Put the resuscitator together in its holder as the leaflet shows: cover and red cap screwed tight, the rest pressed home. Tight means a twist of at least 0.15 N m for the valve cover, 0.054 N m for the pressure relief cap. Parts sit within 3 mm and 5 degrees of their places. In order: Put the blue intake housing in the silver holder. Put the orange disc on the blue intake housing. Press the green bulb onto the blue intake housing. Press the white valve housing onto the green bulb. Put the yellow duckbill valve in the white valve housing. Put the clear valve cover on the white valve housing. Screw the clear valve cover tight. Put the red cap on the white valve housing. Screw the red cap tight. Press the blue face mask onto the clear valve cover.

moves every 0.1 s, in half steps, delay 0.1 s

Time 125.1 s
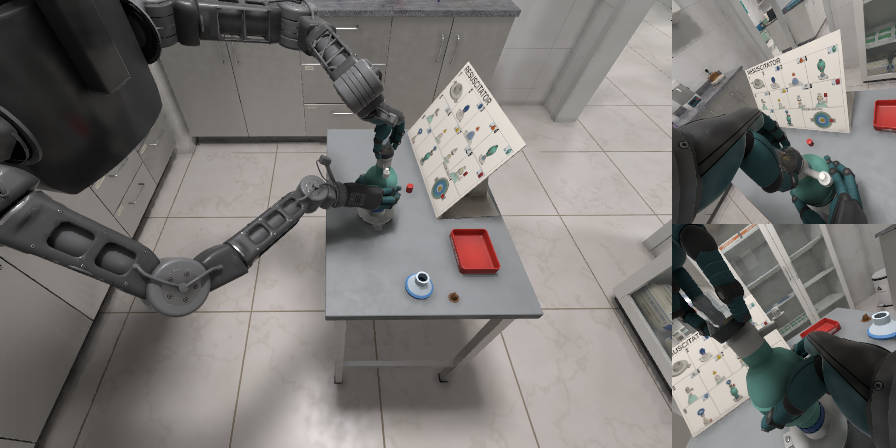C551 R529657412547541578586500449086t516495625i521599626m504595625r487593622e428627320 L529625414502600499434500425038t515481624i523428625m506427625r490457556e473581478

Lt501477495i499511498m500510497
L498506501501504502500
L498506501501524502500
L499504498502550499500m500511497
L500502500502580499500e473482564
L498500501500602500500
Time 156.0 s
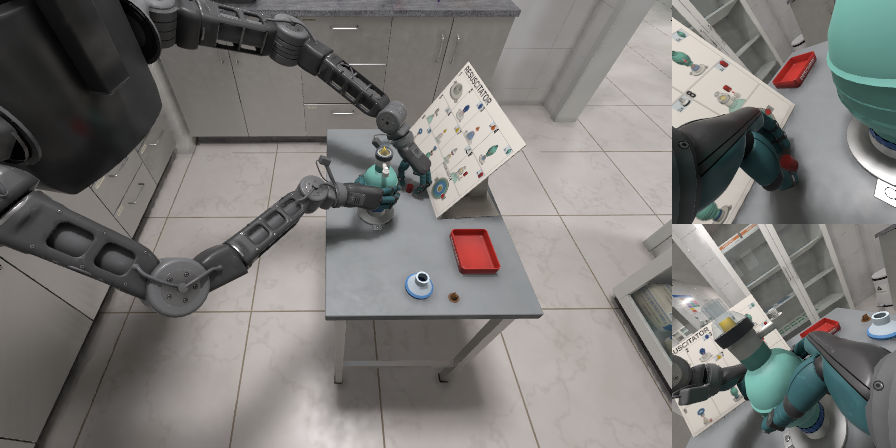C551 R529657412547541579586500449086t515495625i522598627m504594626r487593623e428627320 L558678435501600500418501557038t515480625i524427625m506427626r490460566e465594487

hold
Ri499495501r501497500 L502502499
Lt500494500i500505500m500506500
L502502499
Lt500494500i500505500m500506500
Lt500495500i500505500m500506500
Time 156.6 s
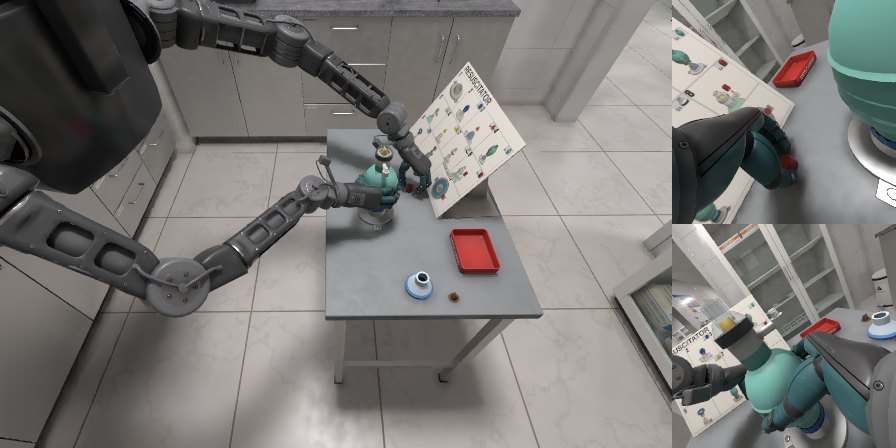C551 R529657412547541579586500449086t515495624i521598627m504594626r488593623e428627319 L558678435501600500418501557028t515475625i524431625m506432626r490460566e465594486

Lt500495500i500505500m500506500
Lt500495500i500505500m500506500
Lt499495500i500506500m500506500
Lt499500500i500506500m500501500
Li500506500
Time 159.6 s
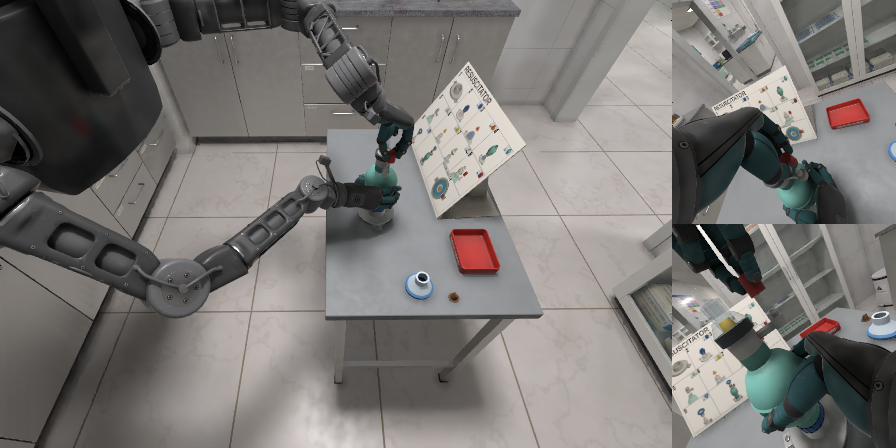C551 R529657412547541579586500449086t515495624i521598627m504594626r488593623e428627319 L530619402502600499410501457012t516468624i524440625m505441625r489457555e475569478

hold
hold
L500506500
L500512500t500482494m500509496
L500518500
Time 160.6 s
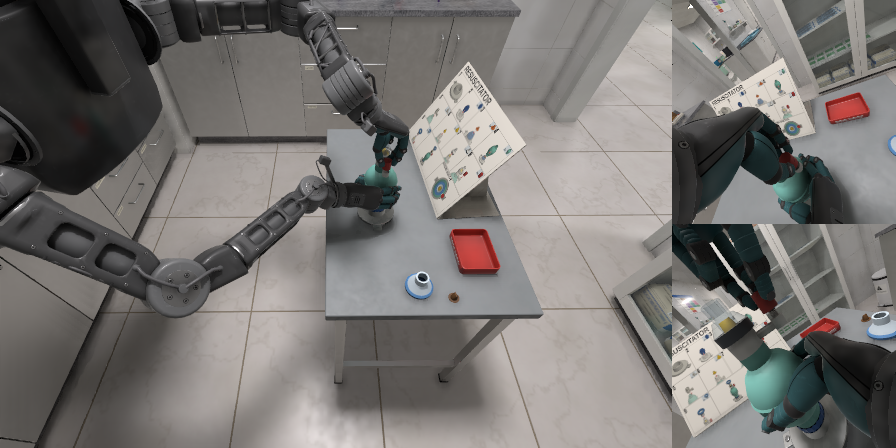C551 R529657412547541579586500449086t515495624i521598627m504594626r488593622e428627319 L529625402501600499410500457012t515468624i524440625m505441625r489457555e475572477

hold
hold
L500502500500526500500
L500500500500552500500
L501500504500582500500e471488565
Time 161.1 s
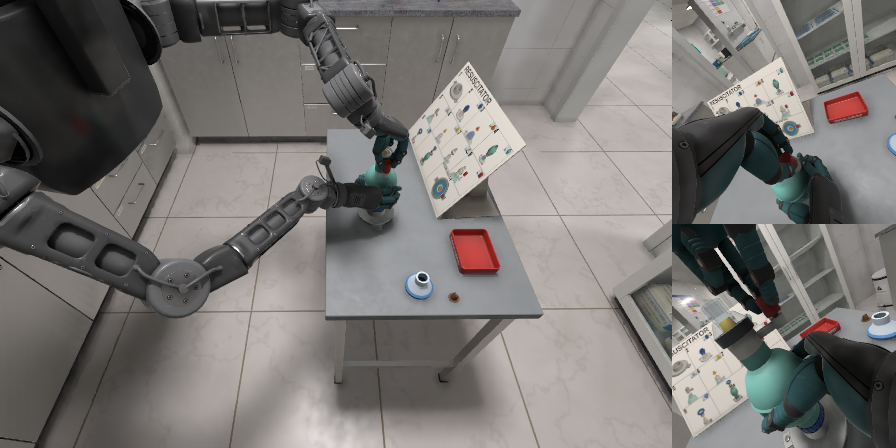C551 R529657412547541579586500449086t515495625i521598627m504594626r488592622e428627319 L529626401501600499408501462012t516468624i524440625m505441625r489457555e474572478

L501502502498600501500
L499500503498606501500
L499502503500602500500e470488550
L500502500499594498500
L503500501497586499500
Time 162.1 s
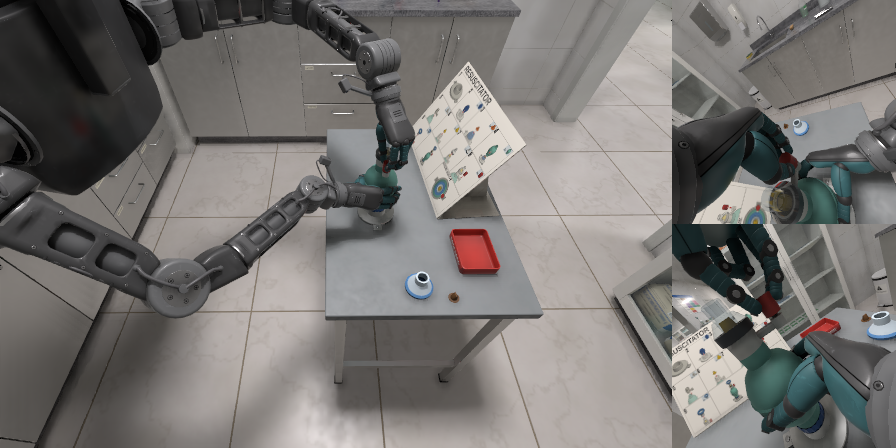C551 R529657412547541578586500449086t515495625i521598627m504594626r488593622e428627320 L529626402500600499465501594012t515468624i524440625m505441625r489457555e467573493

L499502498499600498500
L499502498499610498500
L500502500500612500500
L500502500500598500500
L497502499502578499500t500485495i499507497m500508497e529486414
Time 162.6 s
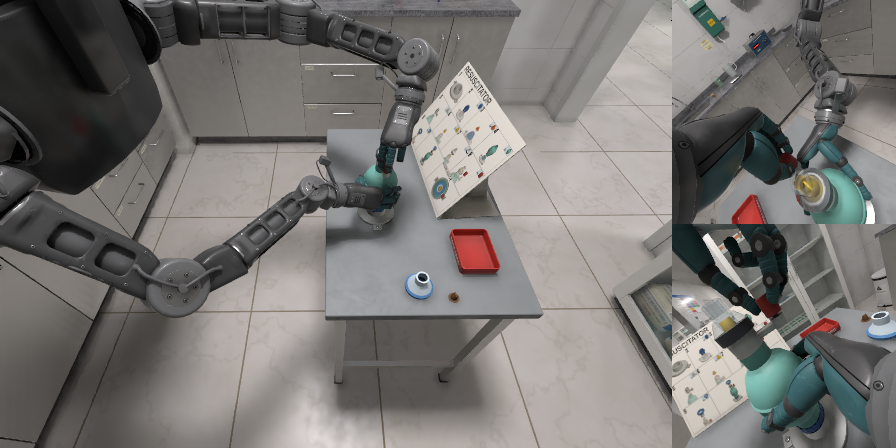C551 R529657412547541579586500449086t515495625i521598627m504594626r488592622e428627319 L530626402500600498551502586012t515468624i524440625m505441625r489457555e475579473

L498500501502548499500t500494498i500503499m500503499
Lt500501500i500499500m500499500
Lt500502500i500497500m500497500
Lt500504500i499495500m500495500
Lt500507500i500492500m500491500r500502504
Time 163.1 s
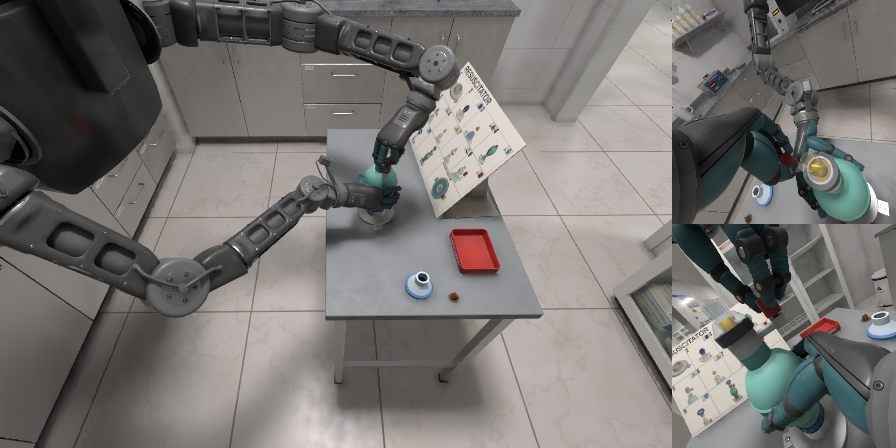C551 R529657412547541578586500449086t515495625i521598627m504594626r488592622e428627319 L529626402500600498573501568016t515470625i524439625m505439626r489457555e477577466

Rt498523502i501496501r499496500 Lt500505500i500494500m500493500r500501505
L500500500t500502500i500497500m501496500r501501505
Lm501500500r501501505
L500494500500480500500r500501505
L497486499500456500500r500501504e487494554
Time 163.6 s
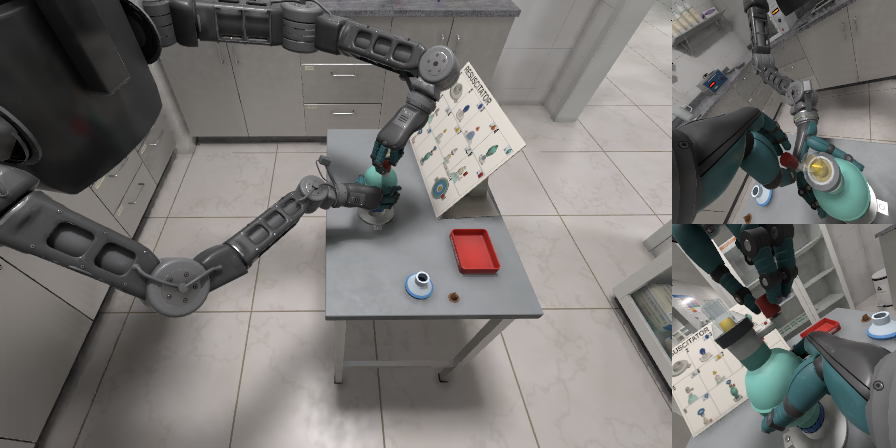C551 R529657412547541579586500449086t515495625i522598627m504594626r487592622e428627320 L529626401500600499572501569029t515475624i524432625m506431626r490459562e477577467

L498486501503426501500e474494583
L501494502501402502500r500501501e466494596
L501498502500392500500
L499500503498394501500
L500498500498402501500
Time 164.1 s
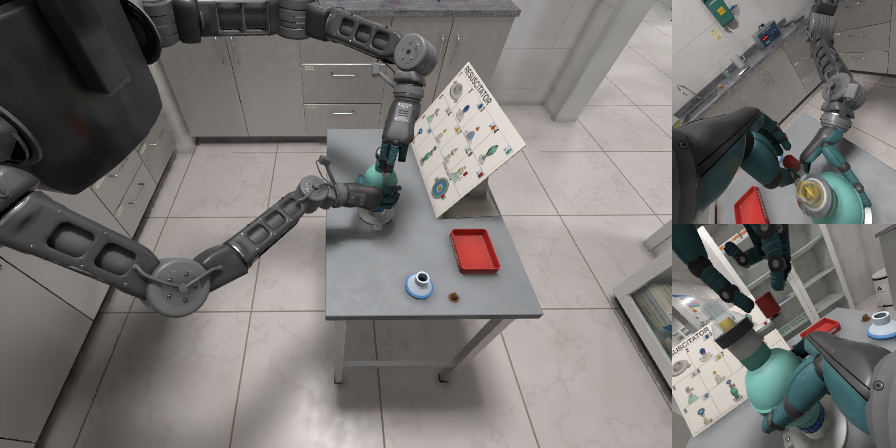C551 R529657412547541579586500449086t515495625i522598627m504594626r487593622e428627319 L529624401500600500507500600028t515475625i524432625m506432626r490460566e469575489

L502500499498410501500
L501498497500416500500
Rt497523502r501495500 L500500500500418500500
L498500501500420500500e493506509
L500500500500418500500
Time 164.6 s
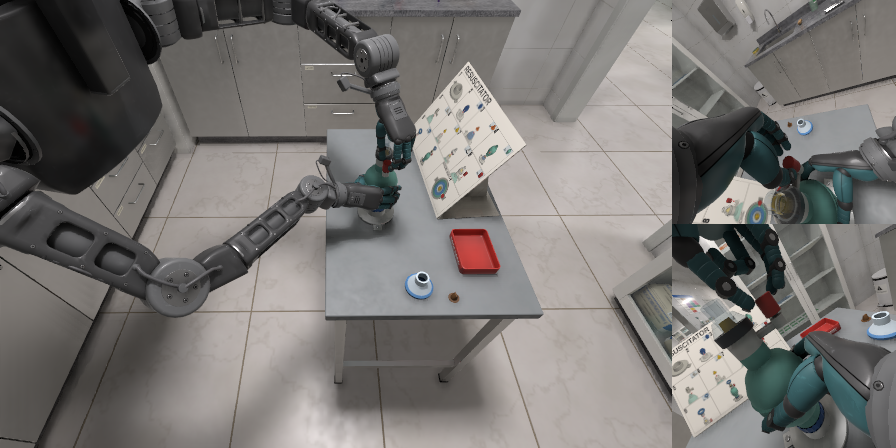C551 R529657412547541579586500449086t515495625i522598627m504594626r487592622e428627319 L530624401500600500435500576028t515475625i524432625m506432626r490460566e465572496

L500500500500412500500
L502500499500404500500
L501500502500396500500
L501500502501392502500
L500506500503402501500e537504428
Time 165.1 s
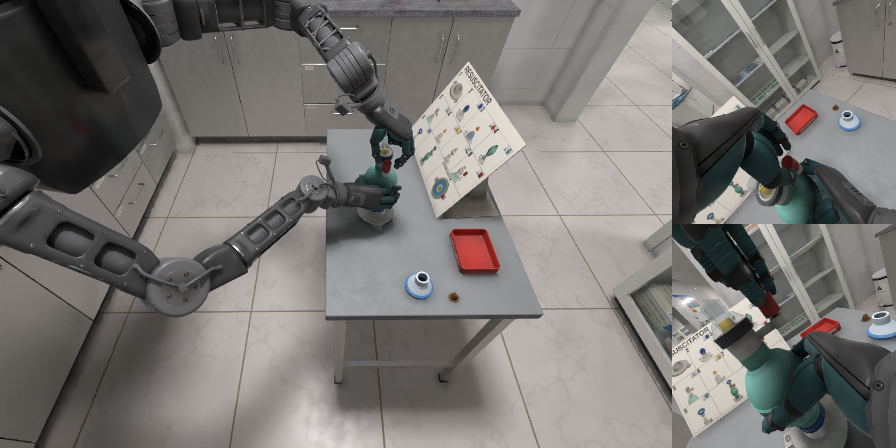C551 R529657412547541579586500449086t515495625i522598627m504594626r488593622e428627320 L530624402500600498400500504028t515475625i524432625m506432626r490460566e470575487

L500516500503420501500
L498516501503450501500
L498508501503478501500
hold
hold
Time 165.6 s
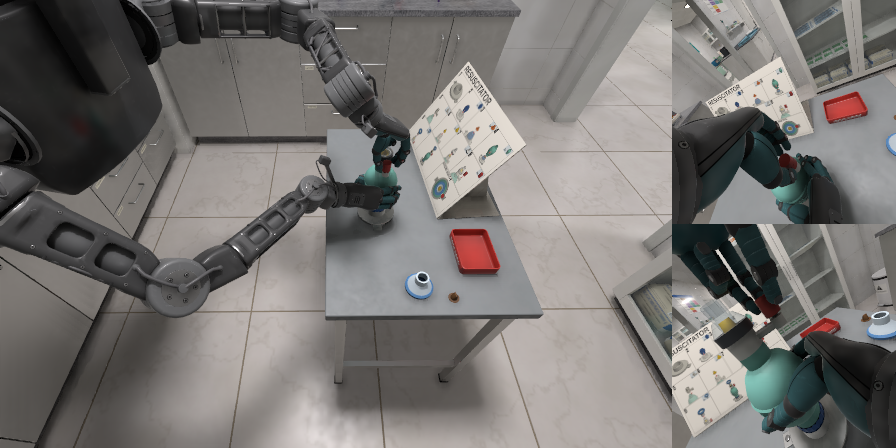C551 R529657412547541579586500449086t515495625i522598627m504594626r488592622e428627319 L530626402500600499410500457028t515475625i524432625m506432626r490460566e474576477

L499500503500500500500
Rt499523502i499495501 L499500503498498501500t500495500i500504500m500506500
hold
Lt500495500i500504500m500506500
Lt500495500i500504500m500506500
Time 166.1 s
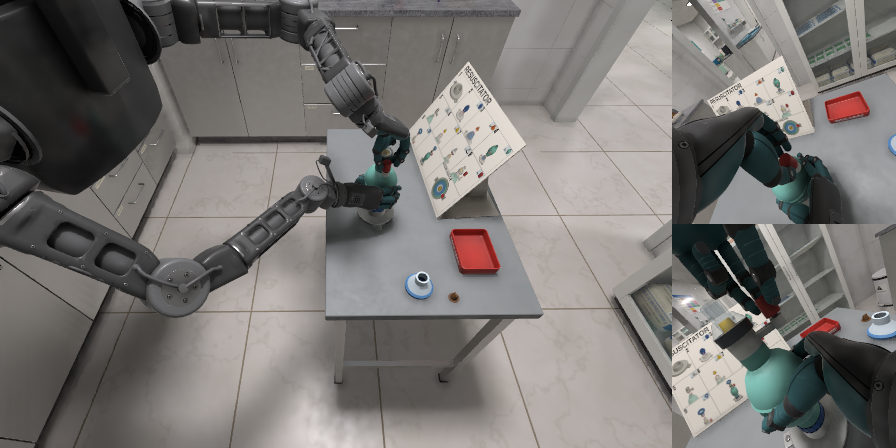C551 R529657412547541579586500449086t515495625i521598627m504594626r488592622e428627319 L530626402500600498410499456020t515471625i524435625m506437626r490460566e474576477

Lt500501500i500504501m500506500
Li500504500m500501499
L501502502500504500500t500501499i500506500
L501502502499526498500i500506499
L500500500499550498500t500498500i500502500
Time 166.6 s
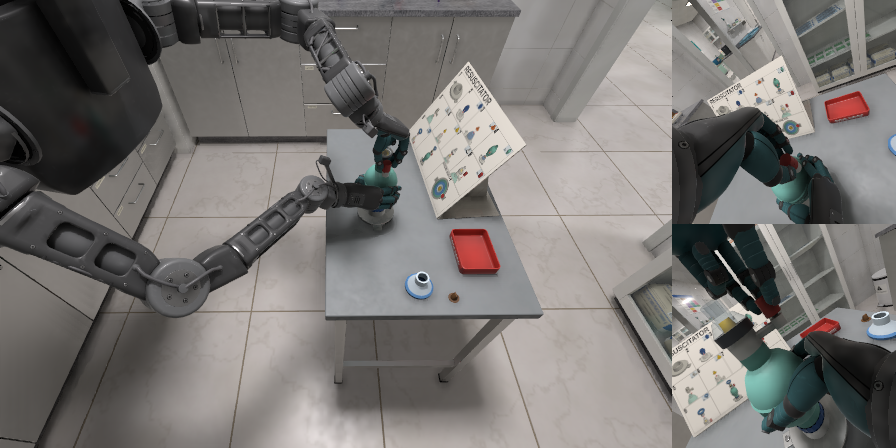C551 R529657412547541579586500449086t515495625i521598627m504594626r488592622e428627319 L530626402500600498410499457017t515472625i524440626m506440625r490460566e474576478

L498500501500580500500t500491498i499501499m500503499e472488562
L498500501500600500500t501485496i499504498m499506498r500500497
L498500501499606498500t501481495i498508497m499508497
L500500500497602497500t500483495r500500497e469484553
L499500498497596499500i498509497m500508497r500500497
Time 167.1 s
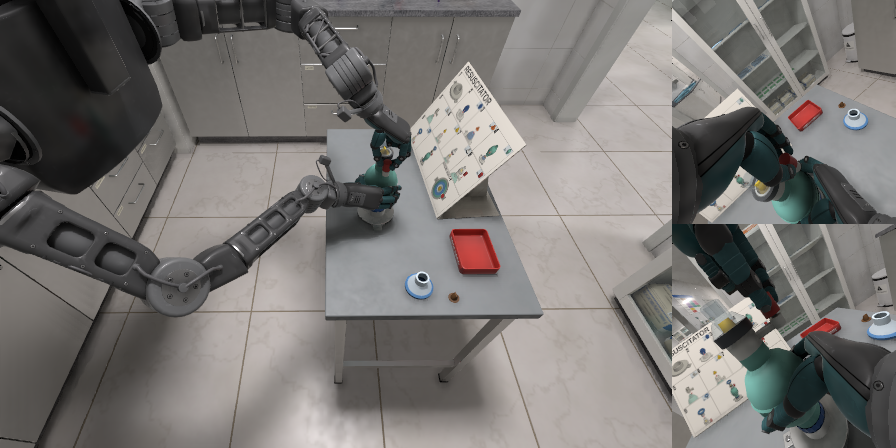C551 R529657412547541578586500449086t515495625i521598627m504594626r488592622e428627319 L530626402500600499405500533013t516469624i523441625m506441625r490460563e466574494

L501498502497588499500t500485495
L500500500497582499500r500500497
L500500500497580499500
L499500498499582498500r500499497
Rt498523502r500496501 L499500498499584498500
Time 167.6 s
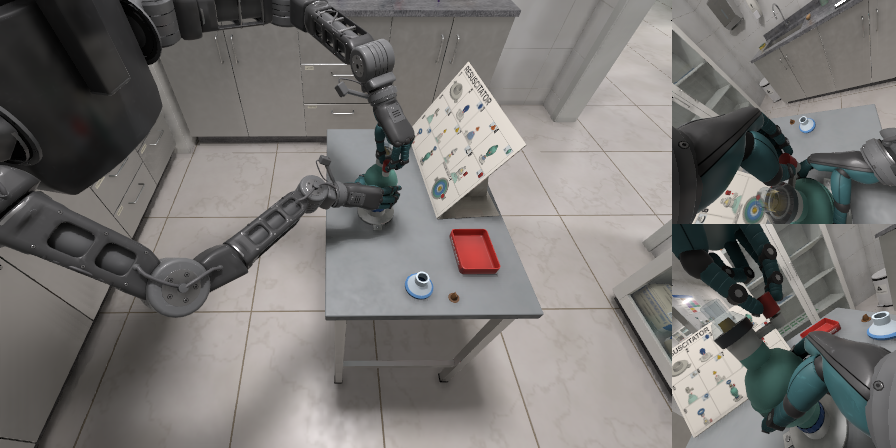C551 R529657412547541578586500449086t515495625i521598627m504594626r488592622e428627319 L529626402500600499453501588013t516469624i523441625m506441625r490460559e465575495

L499500498499592498500e528536449
L500500500500602500500t500484495r500499499
L498500501500610500500
L497500499499610498500
L497500499499596498500r500499499e536492405
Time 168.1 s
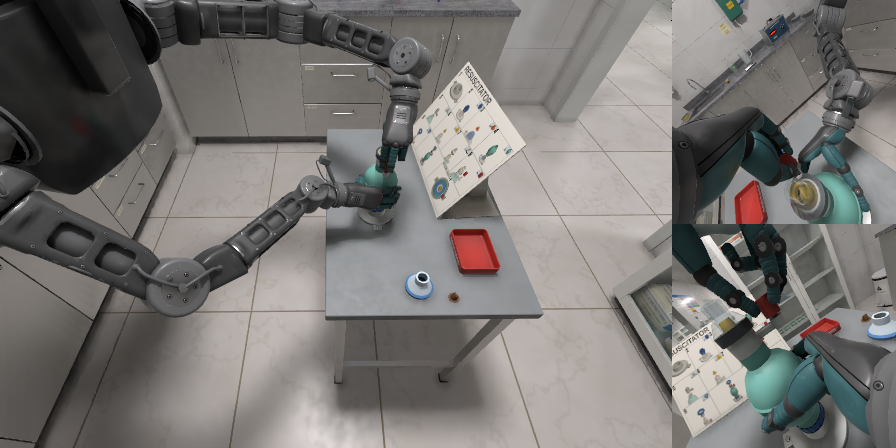C551 R529657412547541578586500449086t515495625i521598627m504594626r488592623e428627320 L529626402500600499528501596013t516469624i523442625m506441625r490458557e472580482

L497500499502574499500t499488497i499507498m500506498
L501498502502542499500t500496499i500502499m500502499
Lt500501500i500499500m500499500r500501501
Lt500503500i500496500m500497500
L500500500t500505500i500495500m500495500
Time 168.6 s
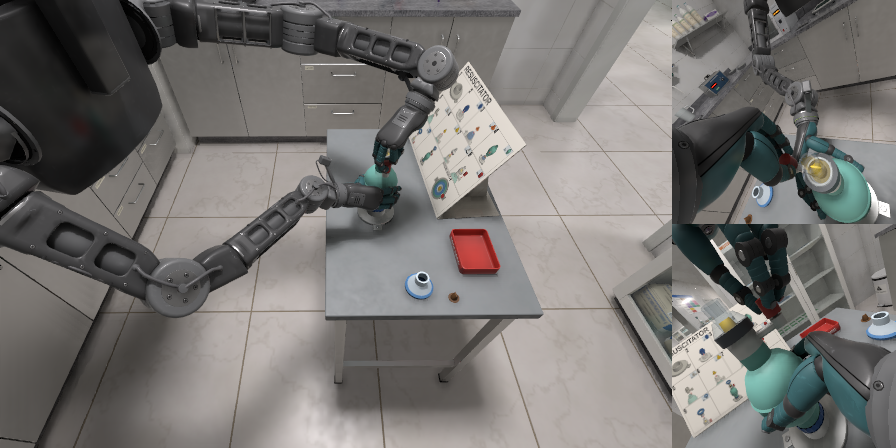C551 R529657412547541578586500449086t515495625i521598627m504594626r487592623e428627319 L529626402500600497573502569015t516470624i523441626m506440625r490458556e477579466

Lt500506500i500491500m500491500r500501504
Lt500502500i500493500m500493500r500501505
Li500496500m500496500r500501506
L498498501500496500500r500500505
L500492500500476500500t499499500r500500504
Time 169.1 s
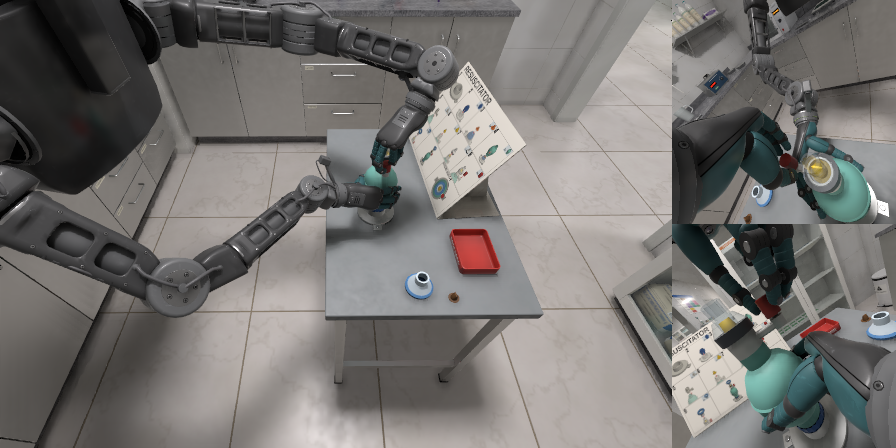C551 R529657412547541578586500449086t515495625i521598627m504594626r487592623e428627319 L529626402500600498573501569029t516475624i523432626m506431625r490460563e477579467

L501486502500450500500
L501488502501420502500e474500583
L501496502501400502500e463496598
L501500502501392502500
L499500503499394503500
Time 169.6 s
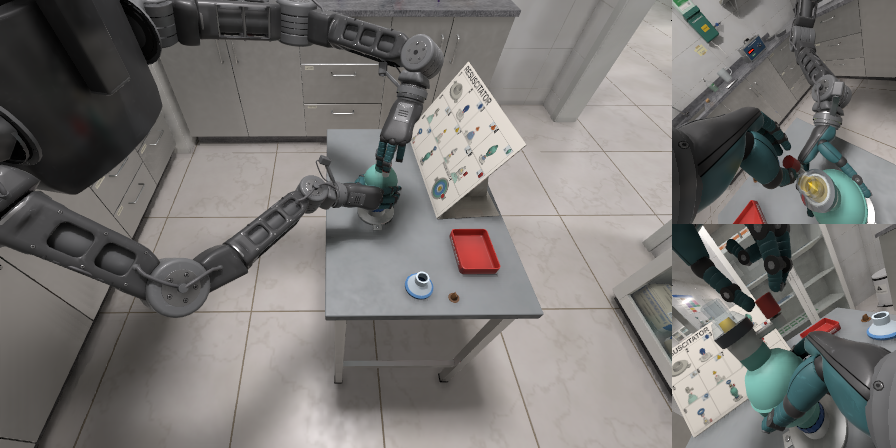C551 R529657412547541579586500449086t515495625i521598627m504594626r487592623e428627319 L529624402500600499521501598028t515474624i523432626m506431625r490460566e470579486

L500500500498402501500
L500500500498410501500e475474546
L500500500498416501500
L501500502500416500500e489490517
L500500500500416500500
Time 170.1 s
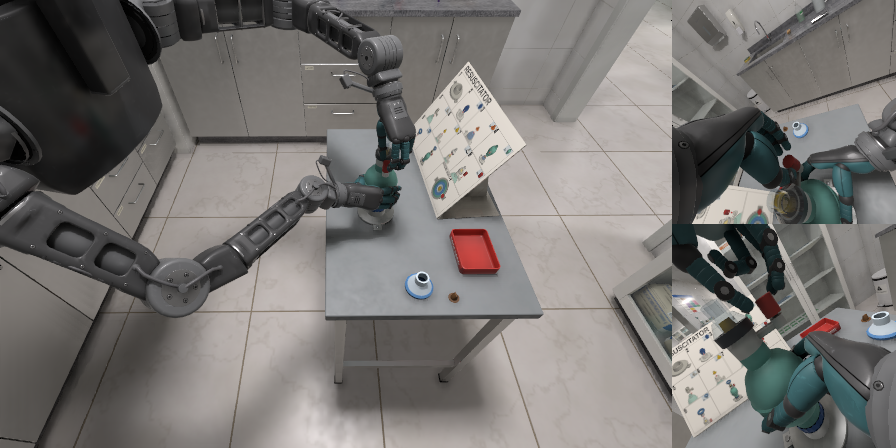C551 R529657412547541579586500449086t515495625i521598627m504594626r487592623e428627319 L530624402500600499443501582028t515474624i523432626m506431625r490460566e464574496

L499500498501412502500
L500500500501406502500
L501500502501398502500
L501500502501392502500e537502439
L500502500501394502500
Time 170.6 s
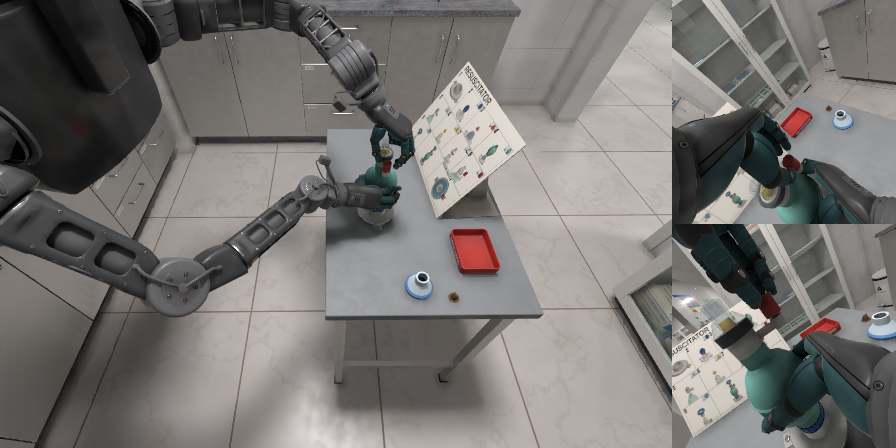C551 R529657412547541578586500449086t515495625i521598627m504594626r487592623e428627319 L530624402500600498401500514028t515474624i523432626m506431625r490460566e469575489

L500510500502410499500
L498516501503432501500
L499512503503464501500
hold
hold
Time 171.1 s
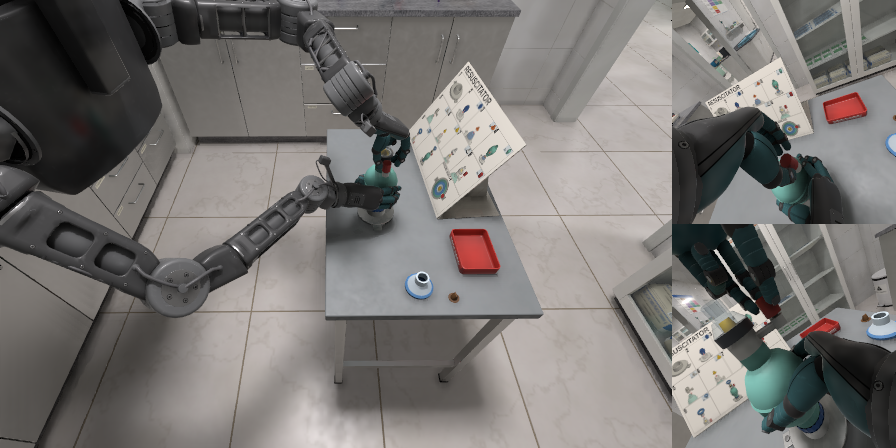C551 R529657412547541578586500449086t515495625i521598627m504594626r487592623e428627319 L530626402501600498410500457028t515474624i523432626m506431625r490460566e474578478

hold
L499502498501498502500
L499502498t500495500i500505500m500505500
L501502497
L500502500t500495500i500506500m500505500
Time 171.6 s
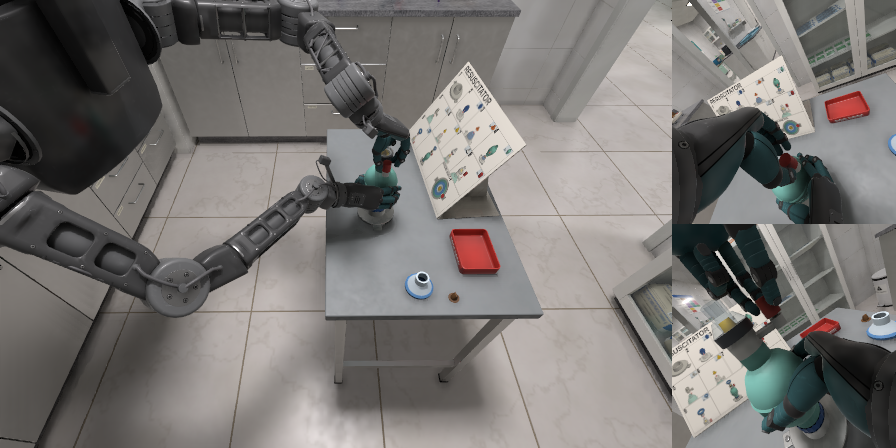C551 R529657412547541578586500449086t515495625i521598627m504594626r487592623e428627319 L530626402500600499410500456023t515472624i523434626m506434625r490460566e474578477

Lt501500500i500506500m500505500
Lt500501500i500506500m500505500
Lt500501500i500506500m500505500
L500500500500504500500t500498500i500501500m500501500
L500500500500524500500t501490498i500503499m500502499r500500499
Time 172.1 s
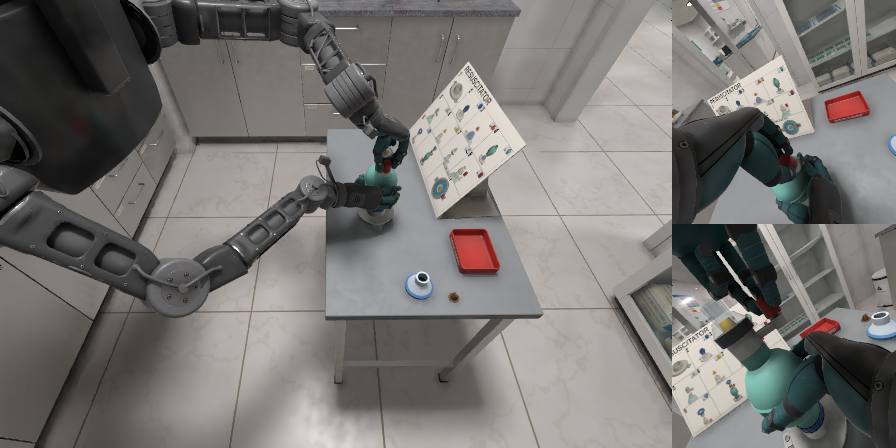C551 R529657412547541578586500449086t515495625i521598627m504594626r487592623e428627319 L530626402500600499410500456016t515472625i524442626m506440626r490460566e474578477

L500500500500550500500t502484495i499505497m500504497r500500497e484488542
L501502502500580500500t502481494i498508496m500507496
L500500500497600499500t501483495r500500497
L498500501497610499500i498510497m499508497r500500497
L498500501497610499500e468486555
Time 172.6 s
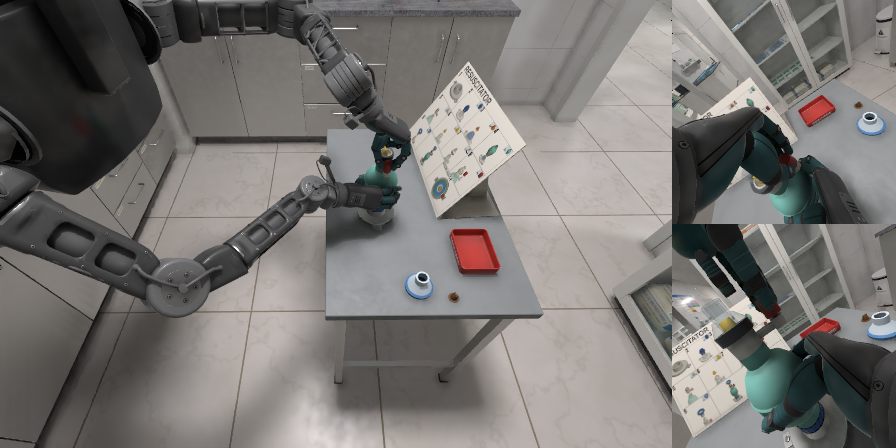C551 R529657412547541579586500449086t515495625i521598627m504594626r487592623e428627319 L530626401500600499401500515013t516469624i523441625m507440625r490459562e467576491

L500500500497600499500r500500497
L502498499497588499500e489490517
L500500500497582499500r500499497
Rt497523502i500496501r500497500 L500500500497580499500
L500500500497582499500
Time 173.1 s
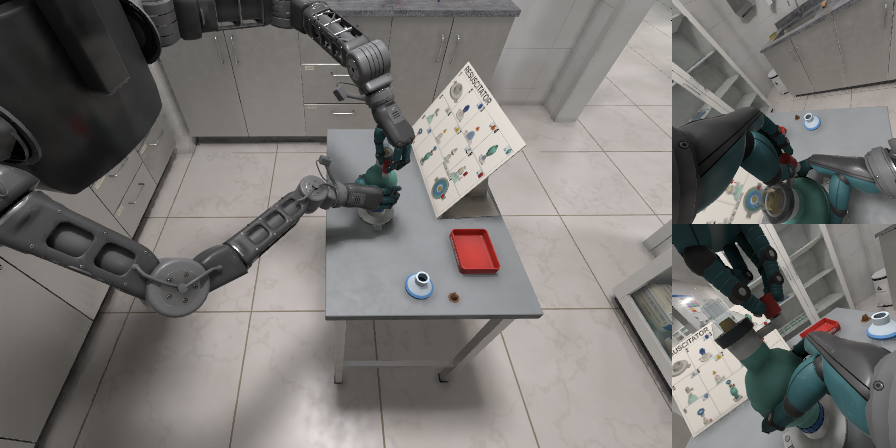C551 R529657412547541579586500449086t515495625i521598627m504594626r487592623e428627319 L529627401500600499443500582013t516469624i523442625m506441625r490459558e465575495

L499500498499586498500t500483494r500499498
L499500498499596498500e527532447
L499500498500604500500
L497500499498610501500
L497500499499608498500
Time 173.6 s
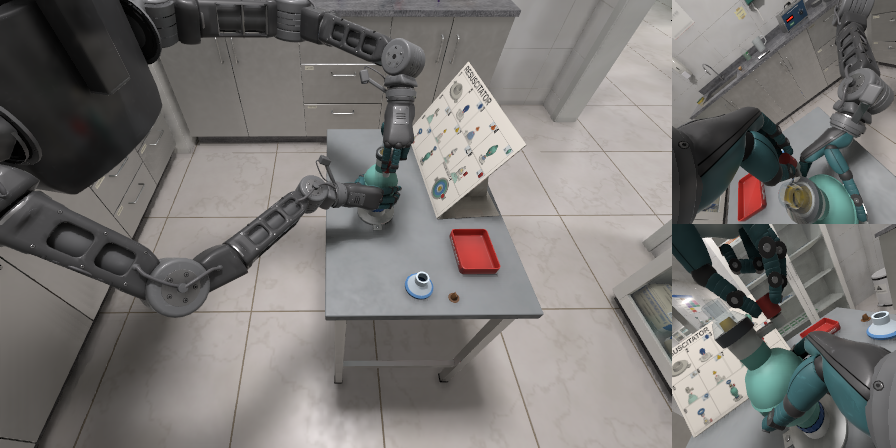C551 R529657412547541579586500449085t515496625i521599626m504594626r487593622e428627319 L529627401500600499522501598013t515469624i523442625m506441625r490458556e472581480

L498500501499592498500
L500500500500566500500t500489497i499506498m500505498r500499500
L500500500502536499500t500497500i500501500m500501500r500499500
Lt500502500i500498500m500498500r500501500
Lt500503500i500496500m500496500r500501500
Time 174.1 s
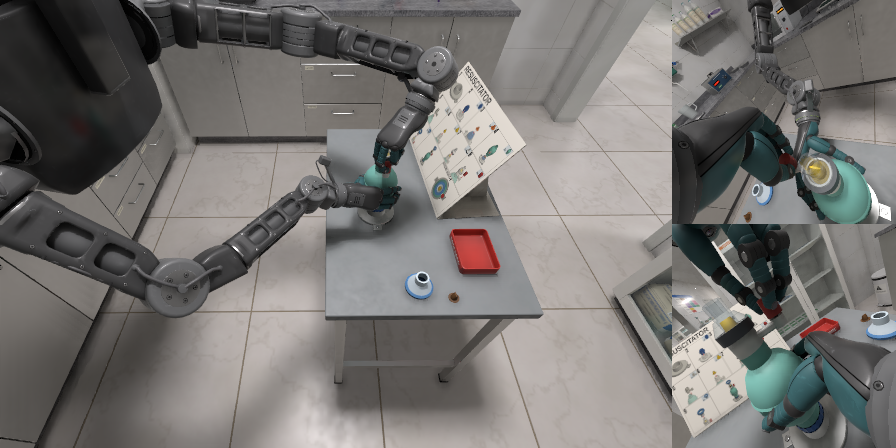C551 R529657412547541579586500449085t515496625i521599626m504594626r487593622e428627319 L529627401499600498572502569014t515470624i524442626m506441625r490457556e477581466

Lt500506500i500491500m500492500r500501501
Lt500506500i500491500m500493500r500501505
Lt500503500i500494500r500501506
Lt500499500i500498500r500500506
L500496500500492500500m501499500r500501505
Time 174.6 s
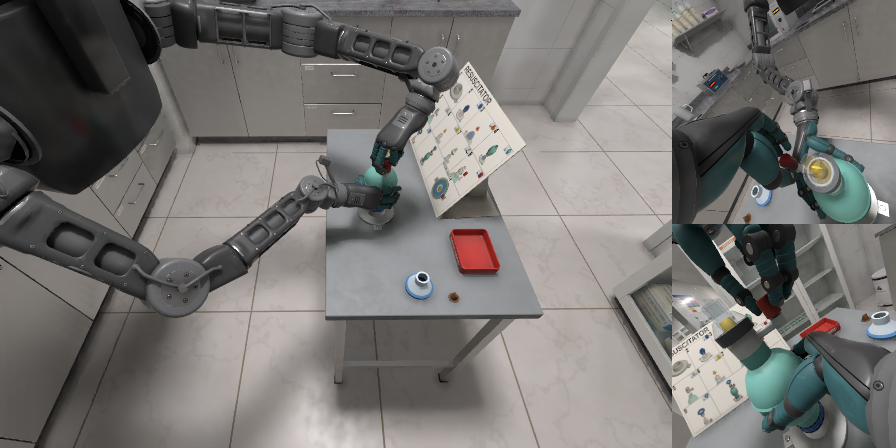C551 R529657412547541579586500449085t515496625i521599626m504594626r487593622e428627319 L529627401500600499573501569030t515476624i524431626m506432625r490459561e477580466

L500490500501470502500r500501504e493494533
L501486502501444502500e485494561
L501488502501416502500
L501496502500398500500r500500501
L501500502500392500500
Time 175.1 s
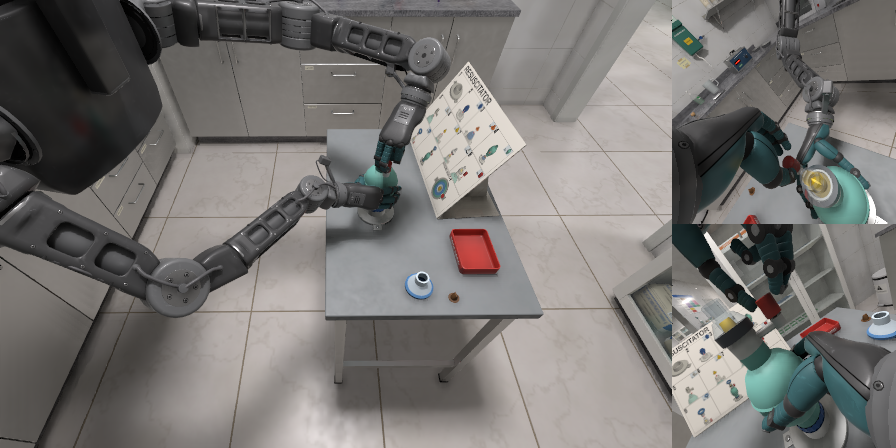C551 R529657412547541579586500449085t515496625i521599626m504594626r487593622e428627319 L529624401499600500535501594028t515475625i524431626m507432625r490460565e472580481

Rt497521502i500495501m500489499r501495500 L500500500500396500500e460484580
L500500500498404501500
L500498500498412501500
L500500500500416500500
Rm500491500 L500500500500416500500
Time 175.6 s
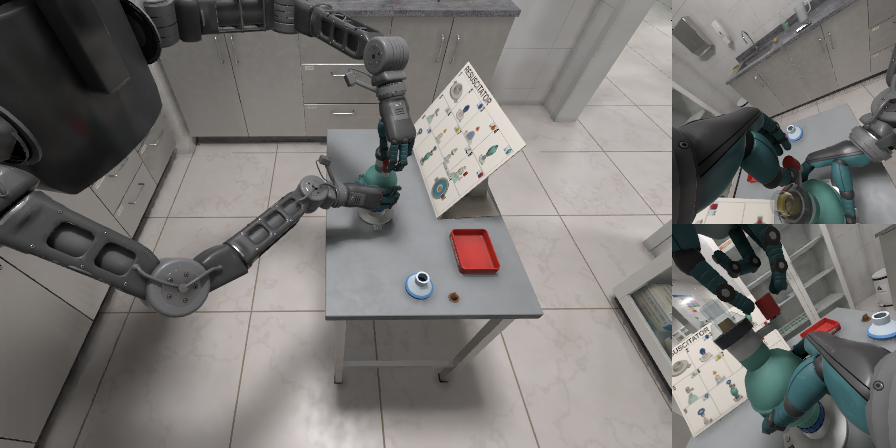C551 R529657412547541579586500449086t514494625i521598627m504593626r488592622e428627319 L530624401500600499453501588028t515474625i524431626m507432625r490460566e465576495

L500500500500416500500
L501500502501410502500
L502498499501404502500
L502500499501396502500
L500500500501390502500
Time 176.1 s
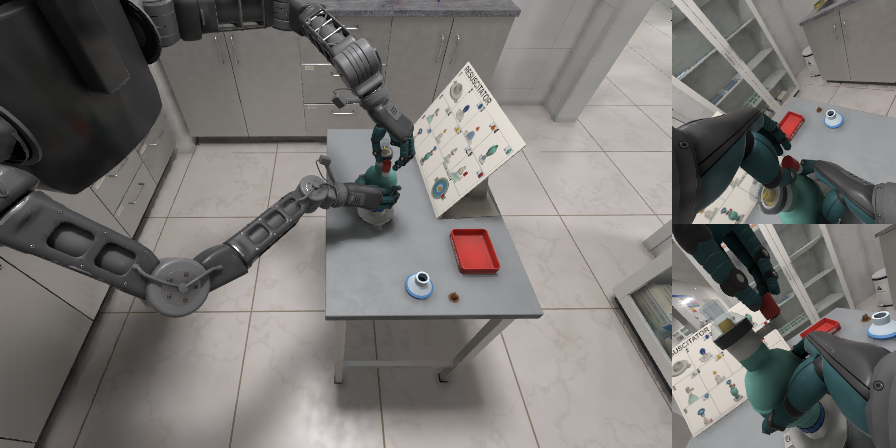C551 R529657412547541579586500449086t514494625i521598627m504594626r488592622e428627319 L530624402499600499407500537028t515474625i524431626m507432625r490460566e466575493

L498504501502396499500
L498512501503414501500
Rt499523502 L498516501503440501500
L501512502503470501500
hold
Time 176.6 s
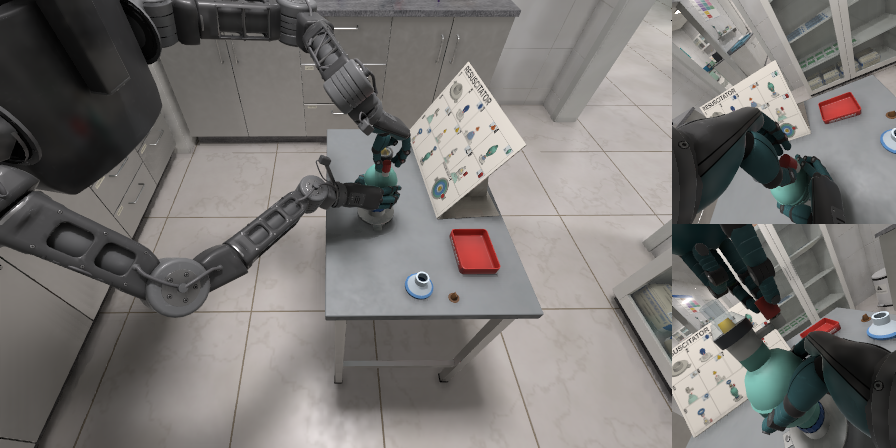C551 R529657412547541579586500449086t514495625i521598627m504594626r488592622e428627320 L530626402500600498409499458028t515474625i524431626m507432625r490460566e474579477

L499502503
hold
hold
L499498503
Lt500495500i500506500m500505500
L499498503
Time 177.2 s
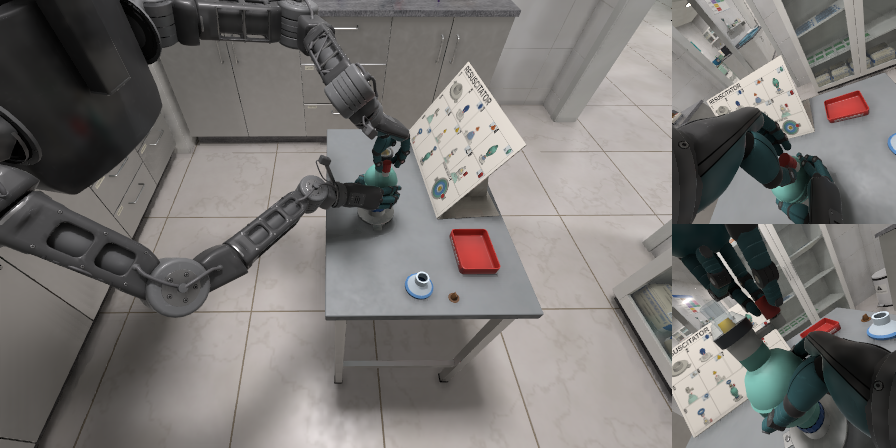C551 R529657412547541579586500449086t515495625i521598627m504594626r488592622e428627319 L530626402500600499410500457028t515474625i524431626m507432625r490460566e474579477

Lt500495500i500506500m500505500
Lt499498500i500506500m500505500
Lt499501500i500506500m500505500
Li500507500m500505500
L498500501500510500500t500495499i500503499m500501500e497494510
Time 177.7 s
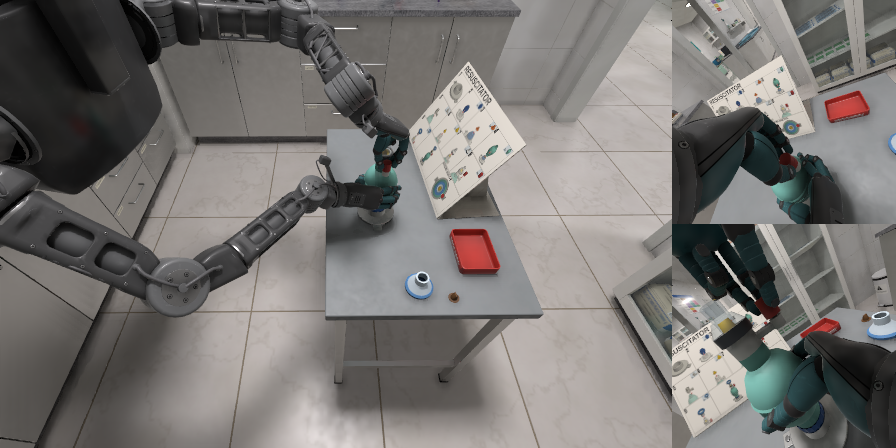C551 R529657412547541579586500449086t515495625i521598627m504594626r488592622e428627319 L530626402500600499410500457017t515472625i524440626m507440626r490460566e474579477

L498500501500534500500t501486496i499504498m499502498r500500498e490490530
L500500500499562498500t502480494i498506497m499505497r500500497
L500500500497588499500t502481494i498508497m499507497
L499500498497604499500i498510497r500500497e461492573
L500500500497610499500t501483495i498510496m500507497r500500497
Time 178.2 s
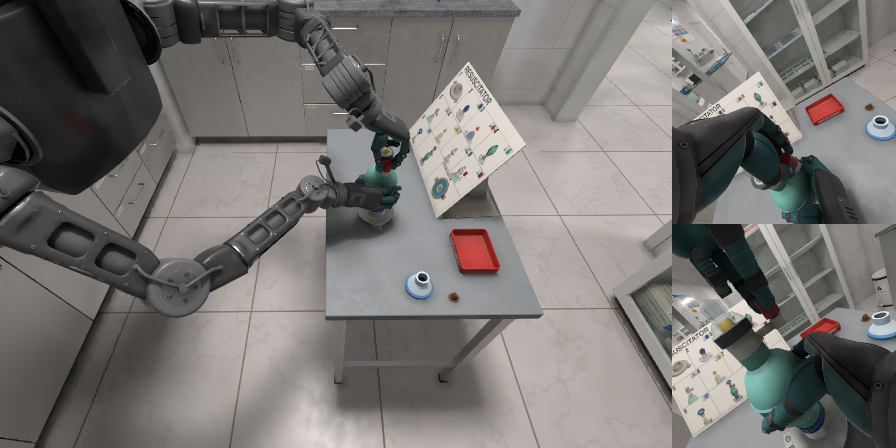C551 R529657412547541579586500449086t515495625i521598627m504594626r488592622e428627319 L530626402500600499400500503013t516468624i524440626m506440625r490460563e468578490

L500498500499608498500e474480544
L500498500497598499500r500500497
Rt500523502i499496501r499495501 L500498500497588499500
L500500500497584499500r500499497
L499500498497584499500
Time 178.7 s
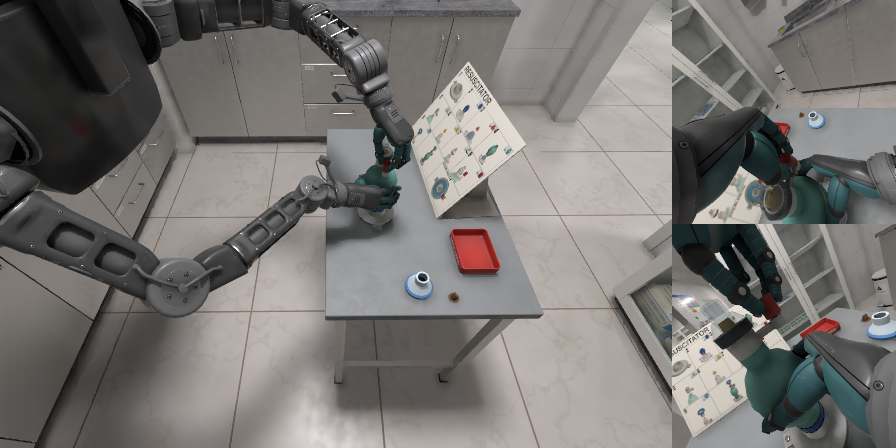C551 R529657412547541579586500449086t515495625i521598627m504594626r488592622e428627319 L529626402500600499432500573013t516468624i524441625m506440625r490460559e464575496

Rr500496500 L499500498497586499500
L499500498499592498500t500483495r500499499
L497500499499598498500
L497500499499606498500
L497500499499610498500t500483494r500499499
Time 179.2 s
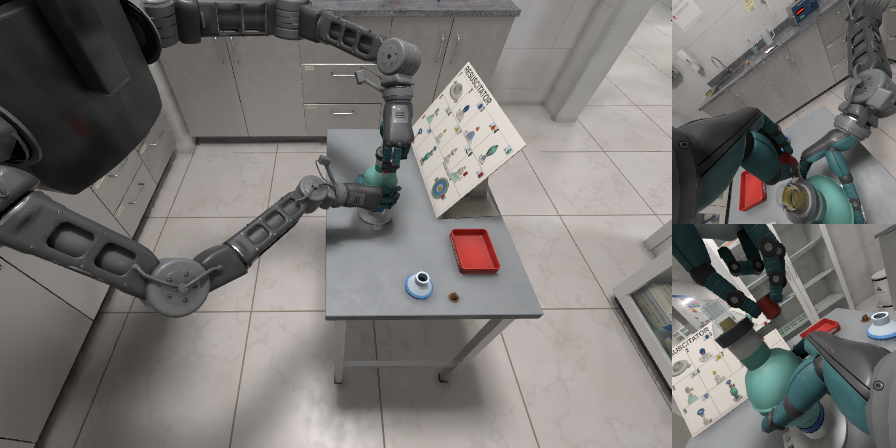C551 R529657412547541578586500449085t515495625i521598627m504594626r487593622e428627319 L529626402500600499513501599013t515468624i524441625m506440625r490458557e471581484

L497500499499600498500
L498500501500580500500t501485495i499508497e530486416
L498498501502550499500t500493498i500504499m500503499
Rt498522502m501490500 L501498502502522499500t500501500i500499500m500499500r500501501
Lt500502500i500497500m500497500
